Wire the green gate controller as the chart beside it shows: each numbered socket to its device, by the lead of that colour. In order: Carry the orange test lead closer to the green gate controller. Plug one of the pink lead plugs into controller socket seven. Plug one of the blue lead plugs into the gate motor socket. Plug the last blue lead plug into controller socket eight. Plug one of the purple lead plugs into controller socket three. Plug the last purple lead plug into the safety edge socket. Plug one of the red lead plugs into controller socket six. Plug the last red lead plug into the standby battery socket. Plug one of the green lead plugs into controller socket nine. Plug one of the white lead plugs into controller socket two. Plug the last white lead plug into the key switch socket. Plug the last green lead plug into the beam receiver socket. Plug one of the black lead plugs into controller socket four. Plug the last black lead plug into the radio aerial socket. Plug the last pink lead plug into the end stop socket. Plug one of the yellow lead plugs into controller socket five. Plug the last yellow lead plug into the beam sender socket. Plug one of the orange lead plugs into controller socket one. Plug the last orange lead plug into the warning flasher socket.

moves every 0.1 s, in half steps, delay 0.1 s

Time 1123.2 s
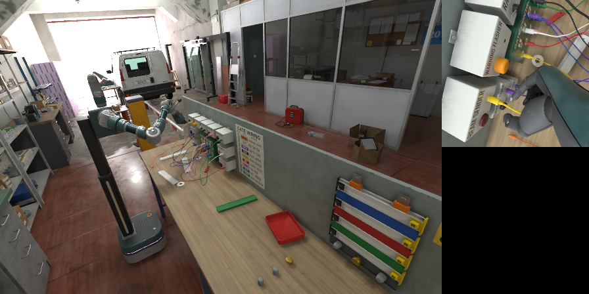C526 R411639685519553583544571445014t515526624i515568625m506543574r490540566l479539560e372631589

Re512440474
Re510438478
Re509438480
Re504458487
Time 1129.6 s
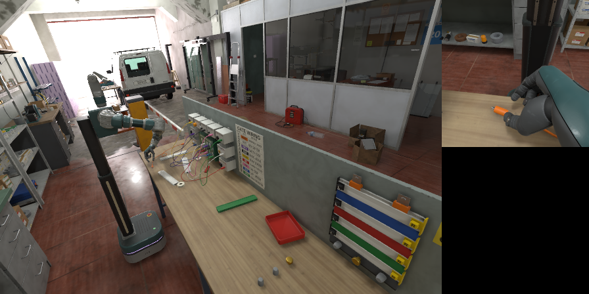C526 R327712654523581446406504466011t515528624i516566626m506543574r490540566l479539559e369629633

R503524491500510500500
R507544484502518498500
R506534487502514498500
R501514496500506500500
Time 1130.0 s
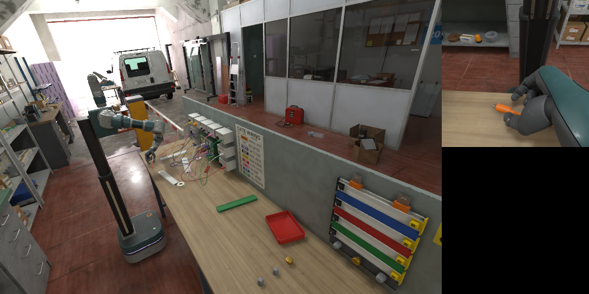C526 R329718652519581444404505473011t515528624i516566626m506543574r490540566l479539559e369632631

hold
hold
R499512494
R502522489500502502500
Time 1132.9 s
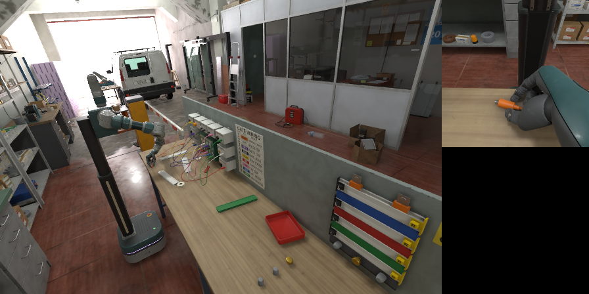C526 R329723651517581444403503475002t515535625i516562626m506543574r490540566l479539559e368636629

Rt501509497i502489496m500500497r500500497l500500498
Rt501512496i502489496
Ri501490497m500500497r500500497l501500497
Rt501510497m500500497r500500497
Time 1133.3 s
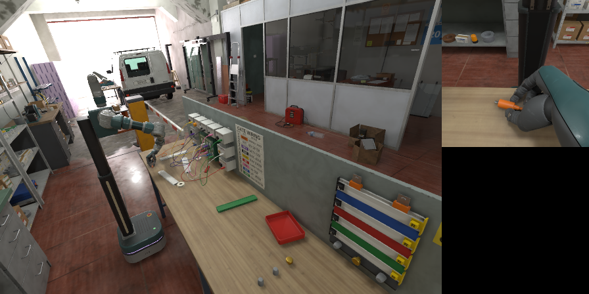C526 R329723651517581444403503475001t515535624i516560625m507544572r490540564l479539558e368636629

Rm500500497r500500497l501501497
hold
Rt501511496m500500497r500500497l500500498
Rt501508498i501493498m500500498l500500499
Rt500503499i500498499m499500500r500501500
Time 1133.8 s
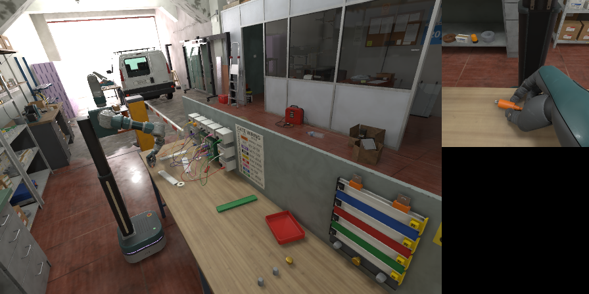C526 R329723651517581444403503475001t515535624i516560625m507544568r490540560l479539554e368636629

Rt500499500i500501500m500500502r500500502l500500501
Rt500499500
Rt500498500i500502500
Rt500498500i500503500
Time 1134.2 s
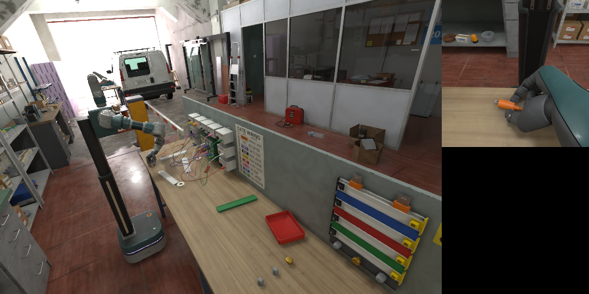C526 R329723651517581444403503475003t515533624i516561625m507544569r491540561l479539555e368636629

Rt500497500i499504500
Rt500496500i499504500
Ri499504500
R498502500499500504500i499504501
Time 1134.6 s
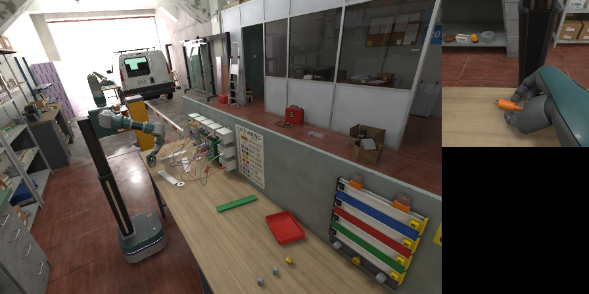C526 R330723651517581444403503475007t516531624i516562624m507544569r491540561l479539555e368636629

R498502500497500509500t499501500i499502501m499500505r499501505l500500505
Rt499504500i500499501
Ri500498501
Ri500496500r500500501
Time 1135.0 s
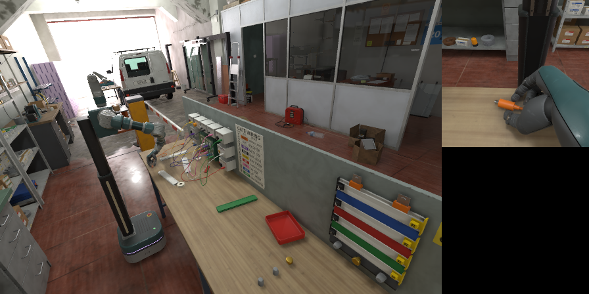C526 R330723651514581443403499475008t517531624i515564625m506544573r490540565l479539559e367637629

Rt498504500i500495500
Ri501494500
Rt499504500
Rt499502499i500496499
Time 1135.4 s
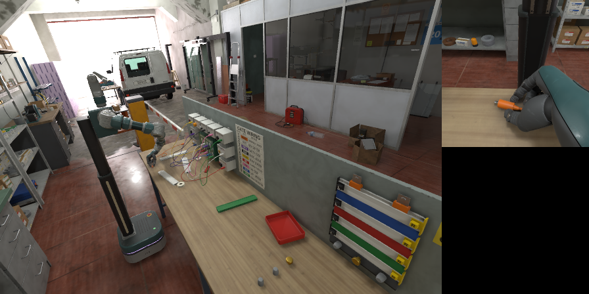C526 R329723651514581443403499475003t516533625i516560626m506544574r490540566l478539560e367637629

Rt499507498i500493497m500500498r500500498l500500498
Rt500511496i502489495m501500497r500500497
Rr500500497l501500497
Ri502489497m500500497r500500497
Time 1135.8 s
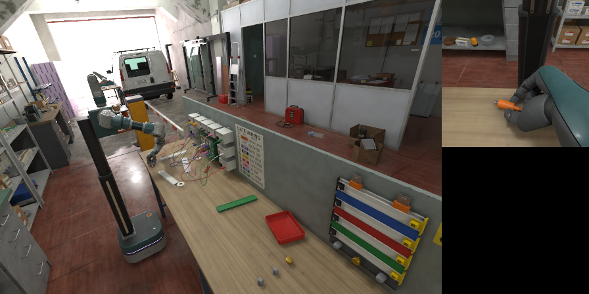C526 R330723651514581443403499475002t517534624i516559625m506544572r490540564l478539558e367637629

Rm500500497r500500497l501501498
Rm500500497r500500497l501501498
hold
R498498498t500513496i502488496m500500497r500501497l500500498
R498478500t500514496i502487495m500500497l500500498
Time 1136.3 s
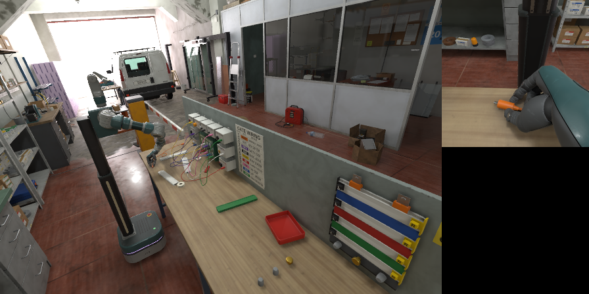C526 R330723651514581443403499475002t517534624i516558626m507544568r490540560l479540555e367637629

R499452504502504498500t500513496i501489496m500500497r500501497l500500498e517468493
R501428508505518493500t500508498i500493498m500500497l500501498e530448472
R502418510508534490500t501507498i500495498m500501498r500501499e536440449
R504428509512546486500i501494498
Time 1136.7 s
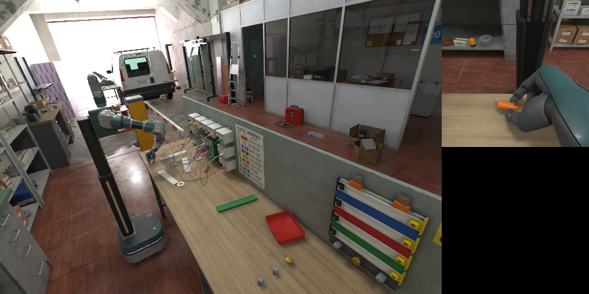C526 R330715651513582444402502480002t515534624i516559626m507544565r490541557l479541552e371631626

R504446509513552483500m500500501
R502458510513554483500t501509497i501492497r499501500
R502464510514554485500t501507498i501494498
R504468509512554486500l500500501e509464427
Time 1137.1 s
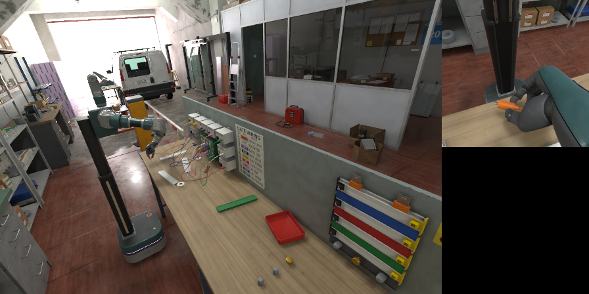C526 R330702654503586449402513516002t516534624i516559625m507545564r490542557l478541552e377621611

R505470507512554488500r500500501
R507474507510556490500
R511476504509556492500
R513480502505556495500
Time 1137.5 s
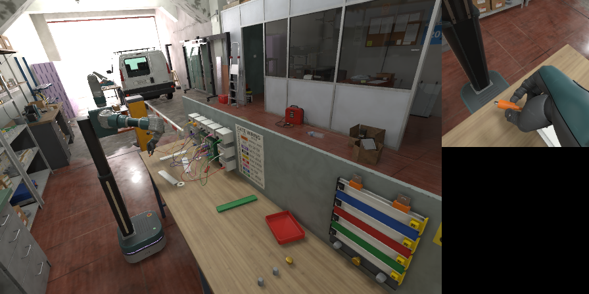C526 R332696656492590458418518554002t516534624i516559625m507545565r490542558l478541552e378614596

R514482501506558497500e487480429
R517484503506558497500
R516484501504558499500
R516486499504558501500
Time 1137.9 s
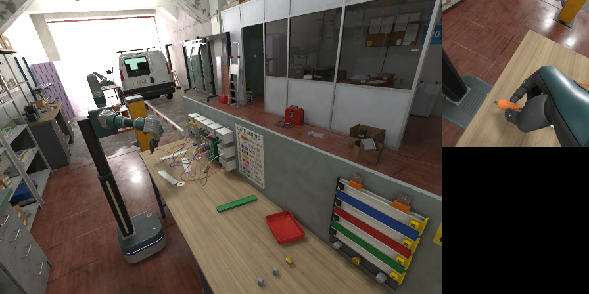C526 R335692656479592468447517583002t516534624i516559625m507545565r490542558l478541552e375611581

R518488499504558501500
R518488499504556501500t502506498
R518490499505556503500e475490450
R518492499503554504500
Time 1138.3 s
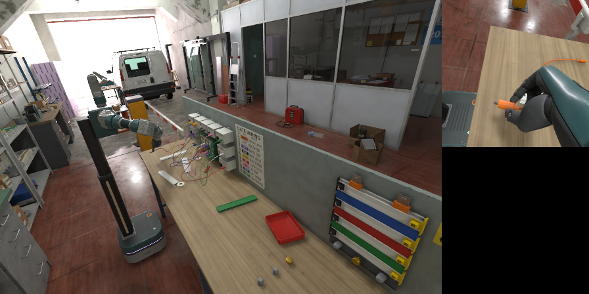C526 R339690656467593482485513598002t516534624i516559625m507545565r490542558l478541552e371609568

R516492499503550504500
R512494498503546504500
R510496498504544501500
R508498499504542501500
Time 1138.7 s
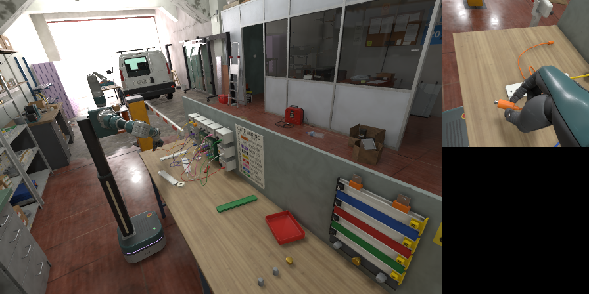C526 R343688657461592498521511597002t517534624i516559625m507545565r490542558l478541552e366608559

R510498498505540503500
R508502499503538504500
R506504499502538502500
R506504499504538501500
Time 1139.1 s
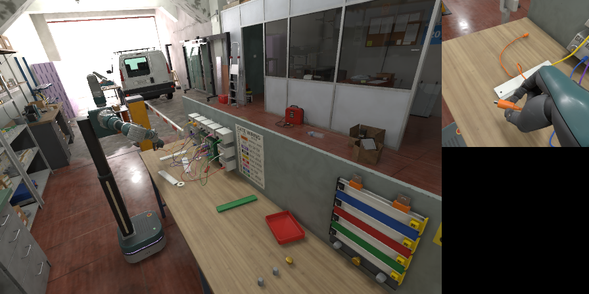C526 R345688656460591512548509587002t517534624i516559625m507545565r490542558l478541552e361611553

R506506497506536501500
R505508495507536503500
R505510495507538503500
R504512497506540501500
